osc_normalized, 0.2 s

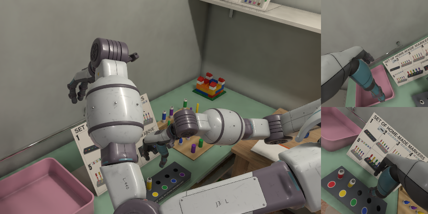R 657 91 138, -1 -1 -100, 99 11 -1, 31, tips 21 22 153, 22 91 155, 9 54 90. L 752 316 464, 0 0 -100, -100 0 0, 119, tips 22 14 152, 30 -130 154, 6 -130 154. Base. Camera 22 889 1050, 52 -67 -54, -77 -64 6

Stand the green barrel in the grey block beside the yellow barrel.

[0.110, -0.267, 0.023, -0.001, -0.002, -0.038, 0.53, 0.000, 0.011, 0.000, 0.000, 0.000, 0.000, 0.000, 0.000, 0.000, 0.000, 0.000, 0.000, 0.000, 0.000, 0.000, -1.00, 0.000, 0.000, 0.000, 0.000, 0.000, 0.000, 0.000, 0.000, 0.000, 0.000, 0.000, 0.000]
